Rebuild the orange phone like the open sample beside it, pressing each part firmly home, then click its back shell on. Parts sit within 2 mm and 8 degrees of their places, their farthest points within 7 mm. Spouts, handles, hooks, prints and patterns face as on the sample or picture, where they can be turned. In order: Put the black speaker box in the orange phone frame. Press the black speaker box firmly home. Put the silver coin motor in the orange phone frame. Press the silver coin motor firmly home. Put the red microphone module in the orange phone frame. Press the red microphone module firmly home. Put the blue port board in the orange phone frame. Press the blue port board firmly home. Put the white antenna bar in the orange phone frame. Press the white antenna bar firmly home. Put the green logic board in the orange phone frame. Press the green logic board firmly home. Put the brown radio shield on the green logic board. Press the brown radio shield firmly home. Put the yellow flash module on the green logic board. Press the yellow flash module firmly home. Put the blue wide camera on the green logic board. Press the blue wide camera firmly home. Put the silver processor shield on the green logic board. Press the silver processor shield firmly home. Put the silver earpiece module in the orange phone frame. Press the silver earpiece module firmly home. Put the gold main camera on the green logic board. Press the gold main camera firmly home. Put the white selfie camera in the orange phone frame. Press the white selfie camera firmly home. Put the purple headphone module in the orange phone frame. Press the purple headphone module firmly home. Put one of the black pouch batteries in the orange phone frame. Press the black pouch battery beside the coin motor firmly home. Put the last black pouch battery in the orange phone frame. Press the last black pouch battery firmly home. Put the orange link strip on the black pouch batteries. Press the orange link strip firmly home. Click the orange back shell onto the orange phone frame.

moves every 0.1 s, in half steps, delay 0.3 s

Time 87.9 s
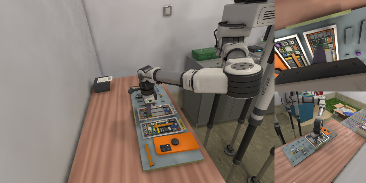C532 R500629399500600499487500599000e568556340

R500538500
R500542500
hold
hold
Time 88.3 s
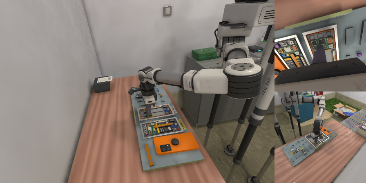C532 R500630399499600499487501599000e568556340

hold
R500520500
R500500500501500496523e500504500
R500494500
R501490504500502500500
R506484513500508502500
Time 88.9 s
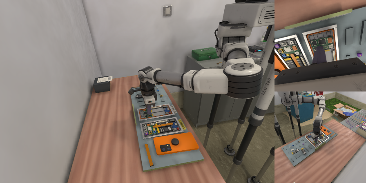C532 R500630399499600499487501599000e567556340

R508480527500516502500
R515484550500530500500
R523488573500544500500
R530494593500556500500
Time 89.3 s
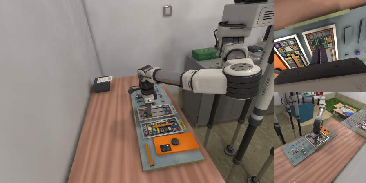C532 R500629399500600499488501599004e567556340

R533498602500562500500
R536502608500564498500
R534502608500564498500
R534500606502566500500
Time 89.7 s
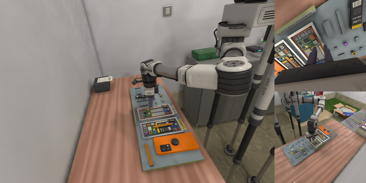C532 R505626413500600500518501598023e561554343

R533500604502564500500e431510556
R533500600500560500500e432514560
R529502591500554500500e438508560
R522504568500542500500
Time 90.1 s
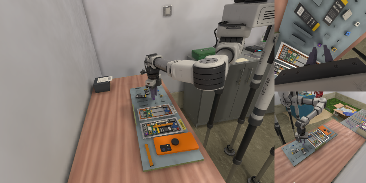C532 R512626435500600499560501580023e547554353

R515504544502528500500
R507504523502514500500
R503502510
R500502502
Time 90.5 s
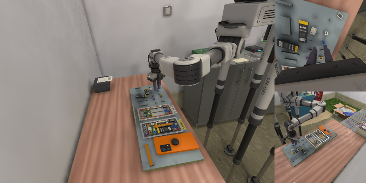C532 R518626453500600499585501552023e535555365

hold
hold
hold
hold
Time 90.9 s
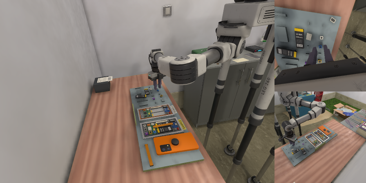C532 R519627456500600500589500546023e533556367

R502506500
R502510500
R502514500
R500514500
R500512500
R500508500
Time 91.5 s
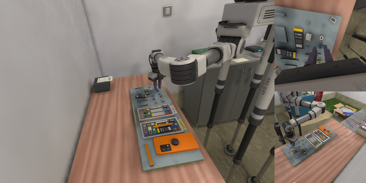C532 R519628456500600500588500547023e533556367

hold
R500502500
R500500500500500500485
hold
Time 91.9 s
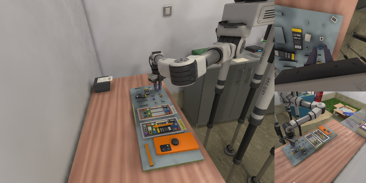C532 R519630456500600500588500547023e533557367

R500500500
hold
hold
hold
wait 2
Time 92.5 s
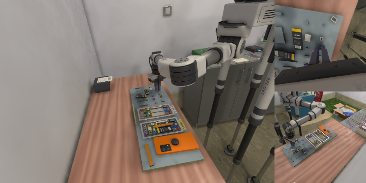C532 R519630456500600500588500547010e533558367

R500496500
R500492500
R499484496
R497480490500502500500
R492482473500504500500
R487488453500508500500
R479492428500510500500
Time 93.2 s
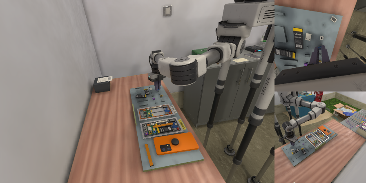C532 R519628456500600500588500547010e533557367

R473496411500514500500
R469500399500514500500e570494439
R469502395500516500500e574498441
R468500393498516500500e571496447
